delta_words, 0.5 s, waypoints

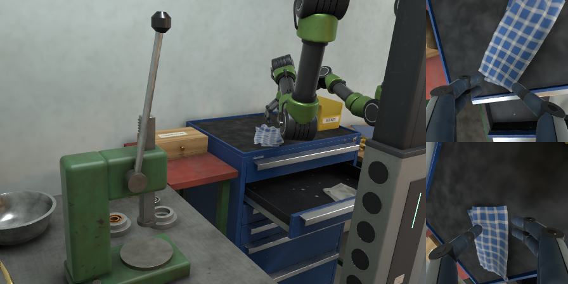R 356 449 1739, -36 93 9, 92 36 -13, 50, tips 0 -34 145, 12 33 147, -12 33 147. L 283 428 1544, -26 95 15, 95 22 23, 50, tips 0 34 145, 12 -33 147, -12 -33 147. Base. Camera 1489, 2 33 95, 100 -6 0

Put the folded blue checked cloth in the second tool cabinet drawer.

R right 13 up 64 away 6 tipaway 6 ccw 10 tipright 2t500500500i500500500m500500500 L left 33 up 23 away 39 tipaway 5 ccw 33 tipright 13t500500500i500500500m500500500 B500500500
